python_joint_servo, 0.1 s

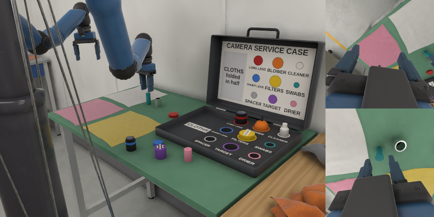R joints 5 18 86 0 -104 38, 545 -259 85, 0 0 -100, -68 -73 0, 42. L joints -18 42 74 0 -115 18, 623 38 231, 0 0 -100, 0 -100 0, 94. Torso joints 736. Base. Camera -799 -476 498, 93 10 -36, 9 -99 -6
right.servo_j([0.095, 0.321, 1.497, 0.003, -1.816, 0.659])
right.gripper.move(0.042)
left.servo_j([-0.317, 0.725, 1.286, -0.001, -2.011, 0.316])
left.gripper.move(0.094)
torso.move(0.736)
base.move(0.000, 0.000, 0.000)

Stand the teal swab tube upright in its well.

right.servo_j([0.098, 0.318, 1.449, 0.003, -1.766, 0.656])
right.gripper.move(0.036)
